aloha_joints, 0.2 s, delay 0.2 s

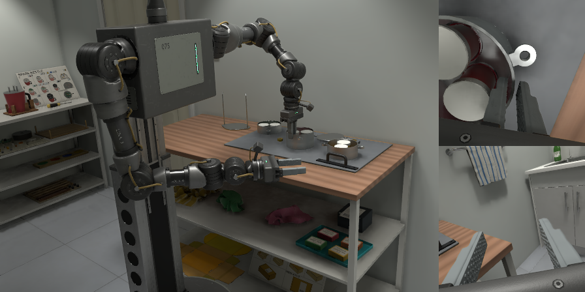R joints -1 -5 -46 92 9 -4 -5, 476 137 932, 80 61 0, 61 -80 0, 64. L joints 66 98 -108 113 -49 -12 -87, 217 590 872, 0 0 -100, -12 -99 0, 13. Torso joints 827. Base. Camera 1043 -1014 1438, -58 75 -32, 80 59 -7
[1.144, 1.702, -1.886, 1.972, -0.857, -0.217, -1.515, 0.12, -0.012, -0.087, -0.804, 1.605, 0.155, -0.074, -0.079, 0.58, 0.827, 0.000, 0.000, 0.000]

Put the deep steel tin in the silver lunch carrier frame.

[1.148, 1.712, -1.873, 1.984, -0.876, -0.215, -1.511, 0.00, -0.013, -0.086, -0.804, 1.606, 0.155, -0.073, -0.079, 0.58, 0.827, 0.000, 0.000, 0.000]
